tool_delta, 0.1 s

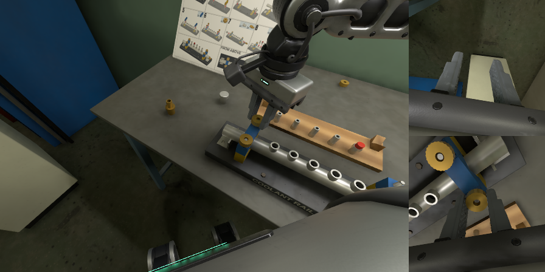R 122 279 255, 0 100 0, -57 0 82, 26. L -413 171 134, -8 99 6, -62 0 -78, 37. Base. Head -17 54. Camera 387, 0 80 59, 100 0 0

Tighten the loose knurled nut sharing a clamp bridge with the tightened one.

R500501500500499557474 L500500500500500500500 B500500500 E500500
